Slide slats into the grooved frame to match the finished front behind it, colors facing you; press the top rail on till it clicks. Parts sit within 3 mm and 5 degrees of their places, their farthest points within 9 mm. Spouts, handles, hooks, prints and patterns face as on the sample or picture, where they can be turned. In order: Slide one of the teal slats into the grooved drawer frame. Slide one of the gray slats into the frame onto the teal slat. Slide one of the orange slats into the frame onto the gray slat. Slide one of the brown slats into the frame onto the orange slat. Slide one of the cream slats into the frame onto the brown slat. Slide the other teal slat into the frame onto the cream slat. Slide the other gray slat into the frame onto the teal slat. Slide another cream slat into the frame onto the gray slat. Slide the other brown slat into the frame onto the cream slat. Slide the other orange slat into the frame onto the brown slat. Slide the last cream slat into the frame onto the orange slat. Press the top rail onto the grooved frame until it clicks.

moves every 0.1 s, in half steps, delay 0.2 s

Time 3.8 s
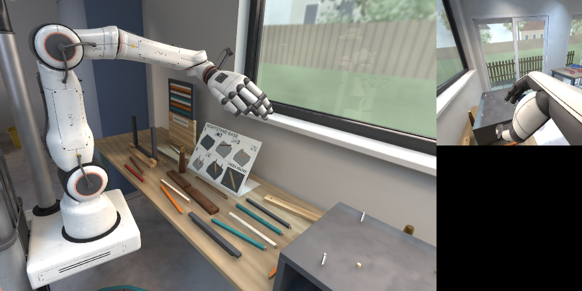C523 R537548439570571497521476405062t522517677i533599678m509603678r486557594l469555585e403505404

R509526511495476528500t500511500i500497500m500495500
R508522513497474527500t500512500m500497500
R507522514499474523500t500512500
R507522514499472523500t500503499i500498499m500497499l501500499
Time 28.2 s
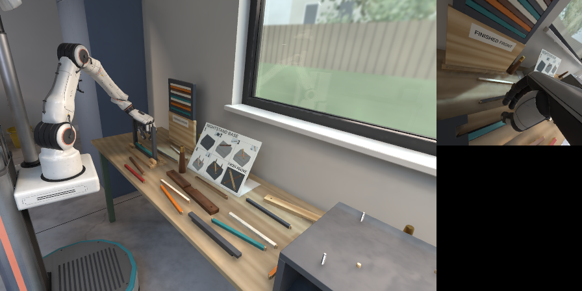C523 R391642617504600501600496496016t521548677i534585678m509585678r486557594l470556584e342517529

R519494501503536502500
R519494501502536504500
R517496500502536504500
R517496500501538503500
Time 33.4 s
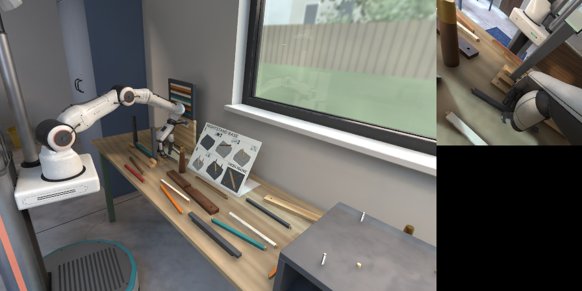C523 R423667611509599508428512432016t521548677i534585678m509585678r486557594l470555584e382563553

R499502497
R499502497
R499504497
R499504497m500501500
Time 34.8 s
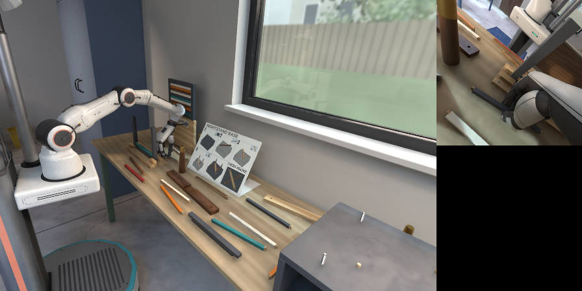C523 R423669611508599508428512432010t521550677i534581678m509581678r486557594l470555584e382564554

Rt503528489r500500496l501501496
Rt503529488i498487495m499489494r500500496l501501496
Rt503530488r500500496
R497502498i497487495r500501496l500501497
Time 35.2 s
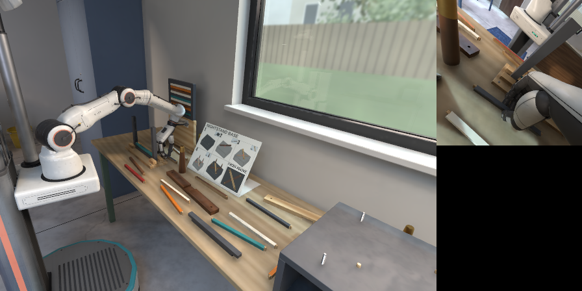C523 R423669611508599508428511432008t522552676i534581677m508580676r486557589l470556580e383564554

Rm500489495r500501496l500501497
R497500498t503529488r500501496l500501497
R497492498r499501496l500501497
R498482496
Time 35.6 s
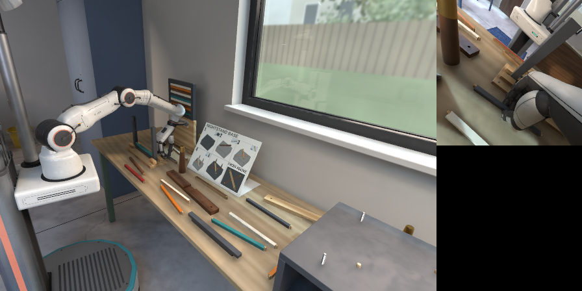C523 R423669611508599508428511432007t522552676i533581677m509580676r486558584l470558576e383564554

R498462496t502528489r499502498l500501498
R498444499501496498500
R497434505503484499500
R493436507500474500500t502527490i498488496r500502499
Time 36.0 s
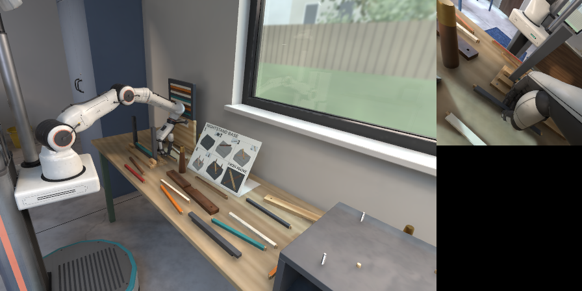C523 R422664611509599508428512431008t522553676i533582677m509581677r486559580l469559573e382562553

R490444508498468499500
R488452511499464497500
R489462509501462496500t502526490m499489495
R491468510501462496500t501525491
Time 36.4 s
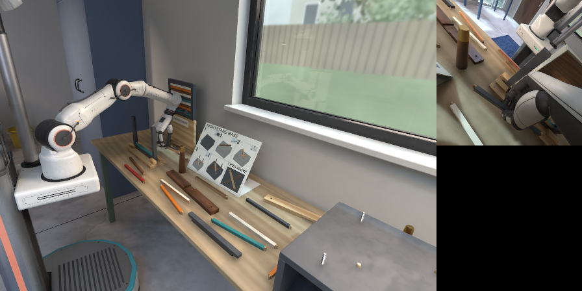C523 R421651613507599511444513418008t522553676i533582678m509581677r486561580l469559572e378555552

R489472509499462494500t501524491i499489496
R488470511499462494500m499490495
R487470513499462494500
R487472513500464493500
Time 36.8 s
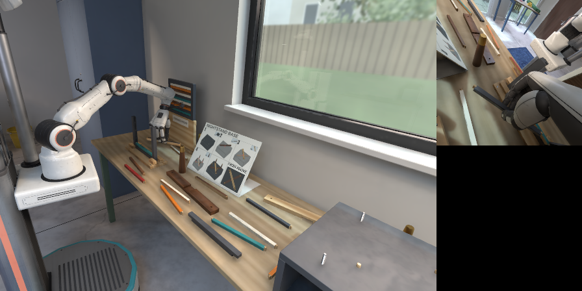C523 R419645616507599514470515406008t521552676i533582677m509581677r486561580l469559572e372550553

R485476512500464490500t501523491i498490496
R487474513500464490500
R485474514500464490500
R485474512501464491500t502525491i498489496m500489495
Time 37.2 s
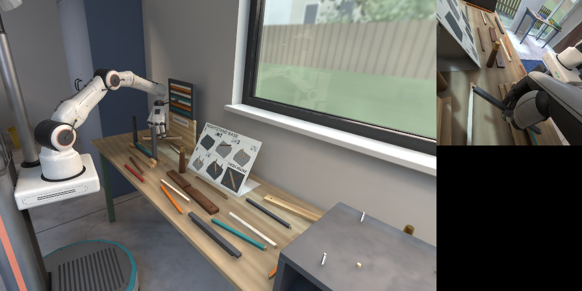C523 R416639620508598516499516401008t521553676i534582677m508582677r486561580l469559572e366544552

R482476512502464489500t502526490i498488496m500488494
R484474513501464488500
R483476515501464488500
R483476515501464488500t502525490
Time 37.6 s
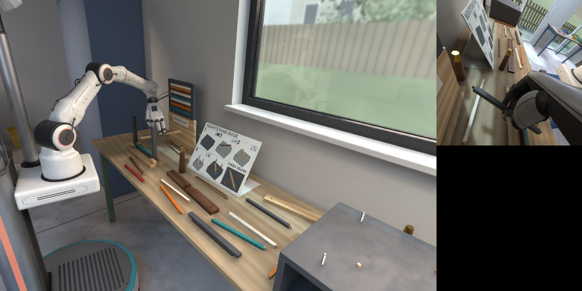C523 R413634623510598519528516405008t521553676i534582677m509582677r486561580l469559572e359537549

R482476512500466490500
R481476514500466490500
R483476515498464489500
R480476515495464489500
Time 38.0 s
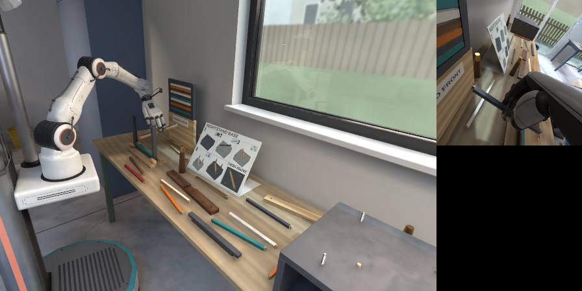C523 R409629627512597522553512416008t521553676i534582677m509582677r486561580l469559572e353531545

R481476514495464489500
R481476514494464491500
R482476512494464491500
R481474514494464491500
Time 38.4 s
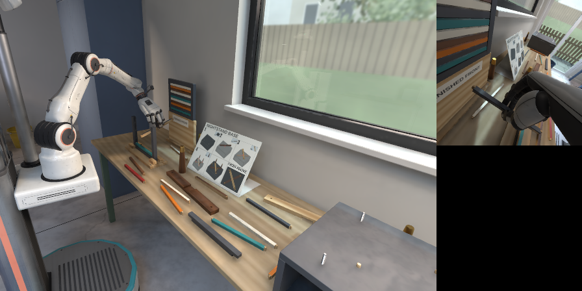C523 R406625631513597522576505435008t521553676i534582677m509582677r486561580l469559572e348526541

R479472510491466492500
R480474508488466492500
R480474508490466491500
R479474505490466491500
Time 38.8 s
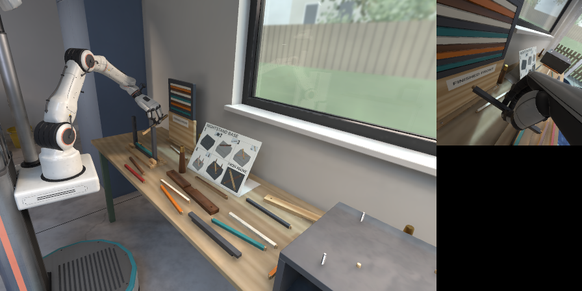C523 R401620634513597519590496457008t521553676i534582677m509582677r486561580l469559572e344522537

R480472501490466491500
R481472497490466491500
R480472494491464492500
R480472491491464492500
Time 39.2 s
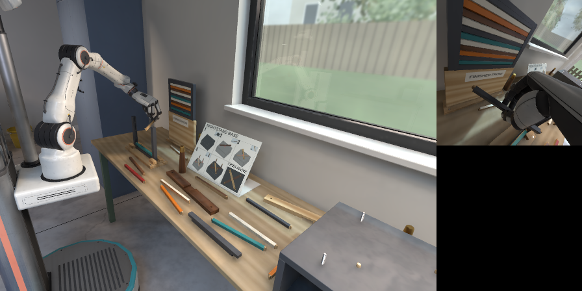C523 R397614635516598514598487484008t521553676i534582677m509582677r486561580l469559572e341519532

R481474485491464492500
R482476483493466493500
R485478480493464493500
R484480477493464493500
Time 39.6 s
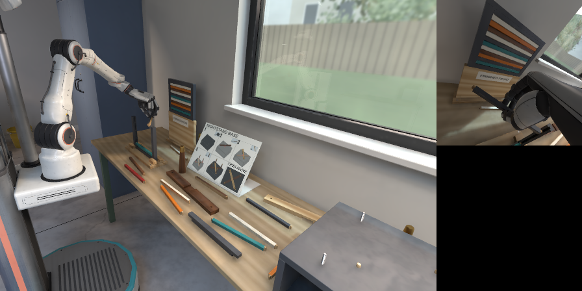C523 R394609633519598512597480512008t521553676i534582677m509582677r486561580l469559572e339514523

R485482473494464494500
R482482469497464493500
R481486460497464493500
R478490454496466495500
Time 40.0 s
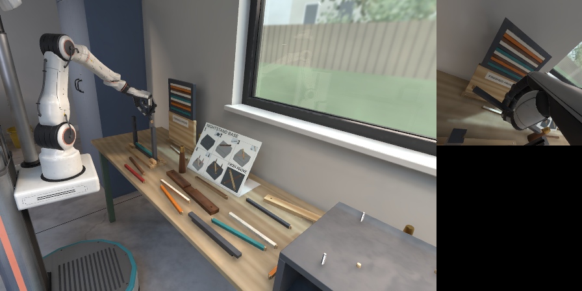C523 R390605628521597512589476539008t521553676i534582677m509582677r486561580l469559572e338509511

R480498451498472496500
R481504449499478497500
R486506457500486500500
R491504470
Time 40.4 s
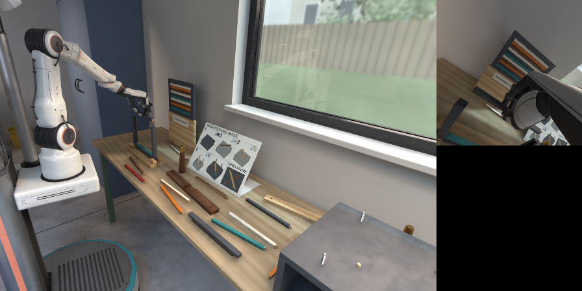C523 R386604619522596515575473560008t521553676i534582677m509582677r486561580l469559572e336506495

R497504486t502524491i498490496
hold
hold
hold
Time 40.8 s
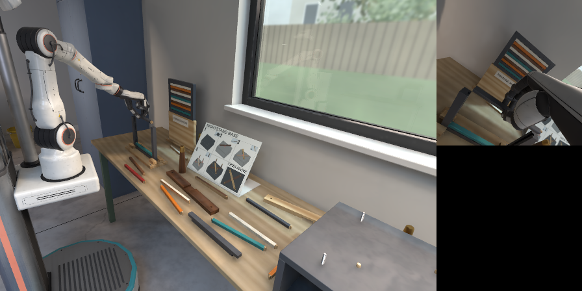C523 R384605614521596516573473563008t522553676i534582677m509582677r486561580l469559572e335505488

hold
Rt502525490i498489496m498487494
R501502498496498499500
R501508498490496500500
R503514499489496502500
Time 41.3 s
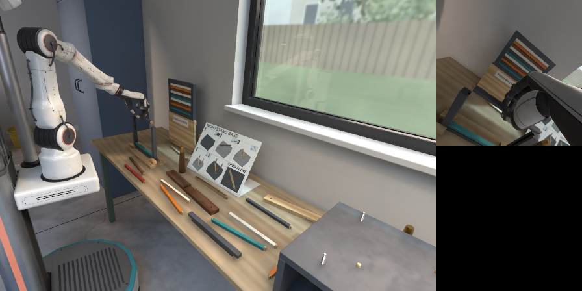C523 R384605614521596516573473563008t522553676i534582677m509581677r486561580l469559572e335505488

R503516499493498500500
R499512497t502526490i497488496
R496508495500496500500
R495504497
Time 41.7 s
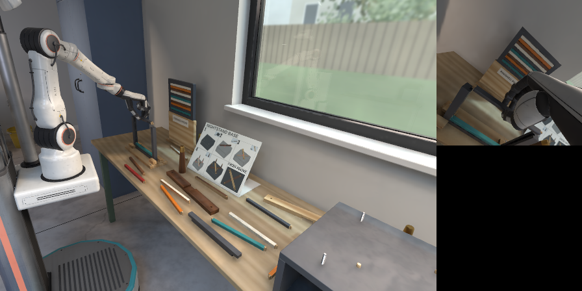C523 R384608614521597510572478566008t521553676i534582677m508581677r486561580l469559572e336505491

R494502501
R495502504502502501500
R499502502505502503500
R501504498504500505500
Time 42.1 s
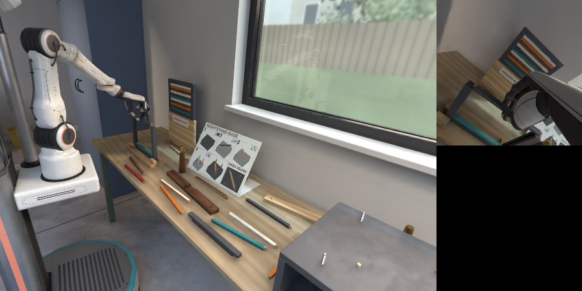C523 R383610614520597510570478568008t521553676i533582678m508581677r486561580l469559572e336505491

R501504498504500505500
R498502496
R494502491502502501500
R496502492501504503500
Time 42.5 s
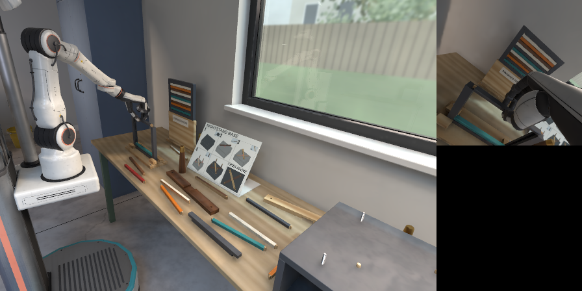C523 R383611614518598513572479566008t521553676i533582677m508581677r486561580l469559572e336505491

R497502493496502507500t502524490
R502502497489500512500
R509502501483500518500
R514502505481500521500
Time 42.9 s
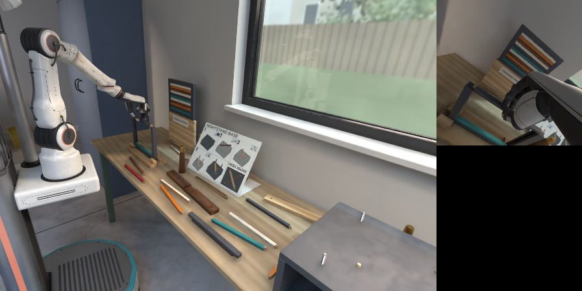C523 R383611614516598512573480565007t521554675i533583678m508582677r486561580l469559572e336505491

R514502505483500522500t502525491i498486495m500485493
R508500503486500517500t502526490
R504502501
R501504498
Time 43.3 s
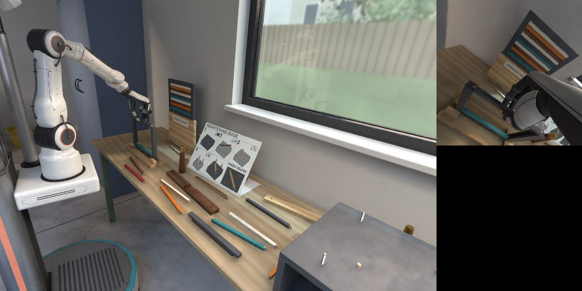C523 R384612614501600499574500567007t521553675i533582678m508582677r486561580l469559572e338506497

hold
Rt502525490i498488495m499487493
hold
hold
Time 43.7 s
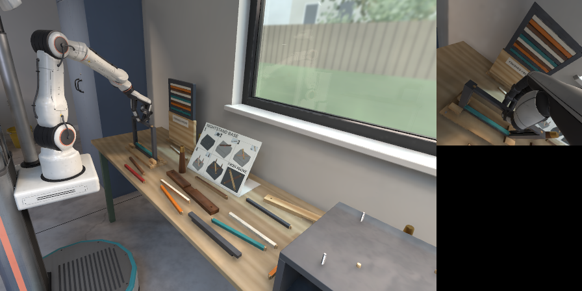C523 R384613615498600496574504567007t521553676i533582678m509581677r486561580l469559572e339506499

R502502497
R502508497t502527489m499486493
R501520498i498487495
R501532498t502528489
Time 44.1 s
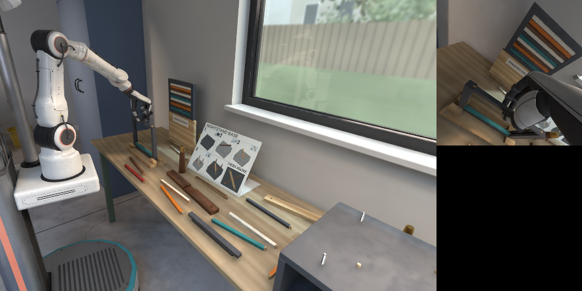C523 R384613614498600496574504567007t521553676i533582677m508581677r486561580l469559572e339506499

R502542497m500486493
R502548497
R501552496
R501552496
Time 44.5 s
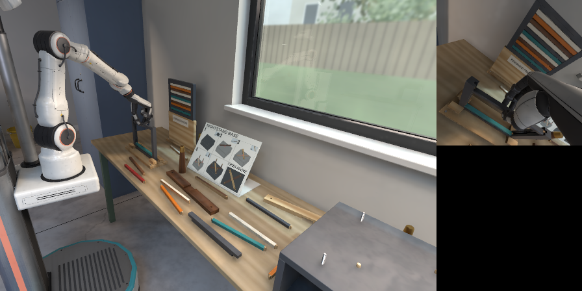C523 R384619615498600496574504567007t521553676i534581677m508581676r486561580l469559572e339507502

R502546497
R502536497
R501524496
R499514497
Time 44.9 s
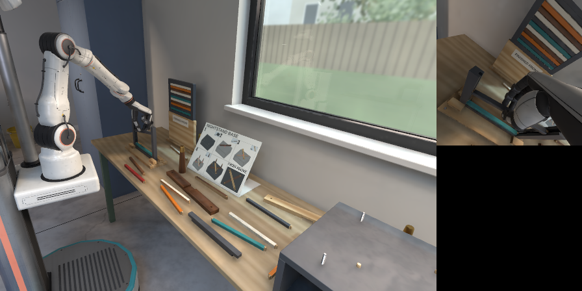C523 R384630615498600496574504567007t521553676i534581677m508581676r486561580l469559572e341508507

R499508497t502527490i498488496m499487494
R499502497t503520492i498493498m499488495
hold
Rt503518492m500488495
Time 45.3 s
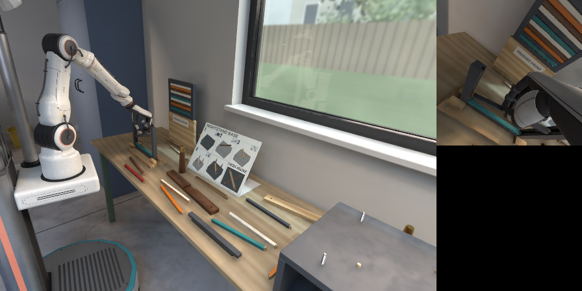C523 R384634614498600496574504567000t521561673i533575675m508580676r486561580l469559572e342509510

Rt503516494i499494498
Rt503514495i500496499m500490496
R499500497t502512496i500497499m500491497
R499506497498500499500t502510496m500492497
R500514500497500498500t502508498i500498500m500493498
R500524500496500495500t501506498i500499500m499494498
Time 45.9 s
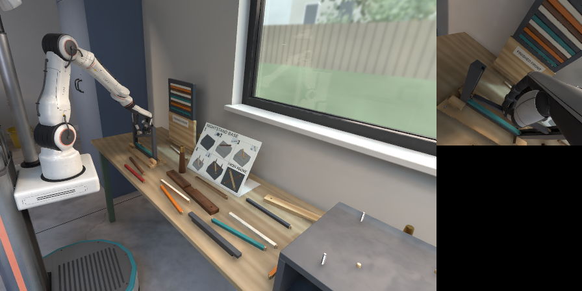C523 R384634614498600496574504567000t521561674i532575676m509580677r486561580l469559572e342509509

R498536499t501505499i500500501m499496499
R498546496498500499500t501503499i500501500
R499548497t501501500i500501500m500498500
R501554496t501499500i500502500r500500501l501499501
